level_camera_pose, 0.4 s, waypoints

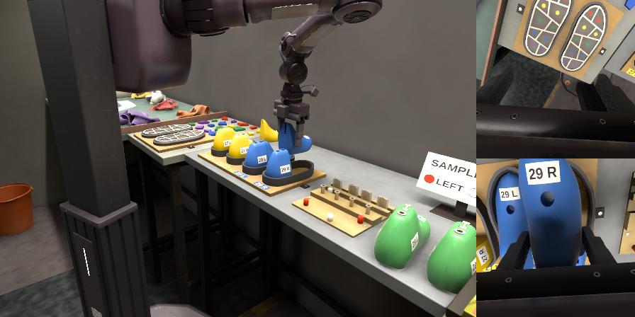R 161 304 976, 0 100 1, 58 1 -82, 67. L -324 101 1410, 0 100 0, 83 0 -55, 110. Base. Camera 430, 0 35 94, 100 0 0
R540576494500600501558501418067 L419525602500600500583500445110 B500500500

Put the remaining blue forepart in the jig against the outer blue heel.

R541584485500600501559501419057
